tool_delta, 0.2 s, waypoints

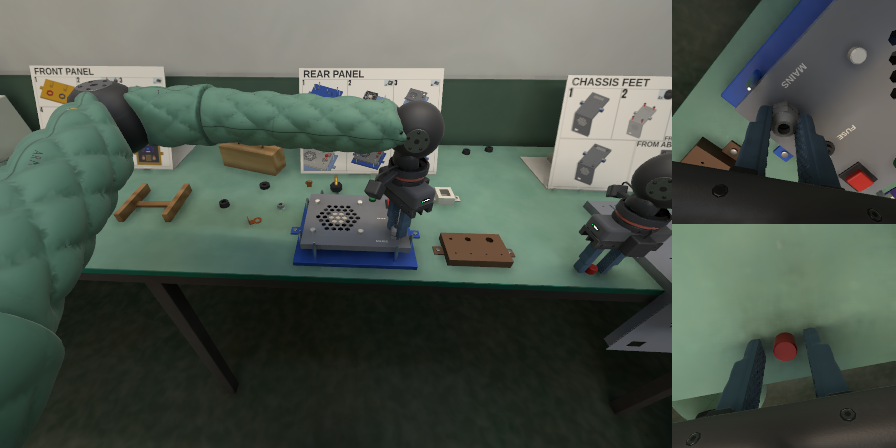R 527 453 378, 0 100 0, 100 0 -5, 34. L 125 395 435, 0 100 0, -46 0 89, 21. Base. Head 3 41. Camera 468, 0 66 75, 100 0 0

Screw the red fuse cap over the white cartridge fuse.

R501500500500500500466 L500500500500500500479 B500500500 E501500
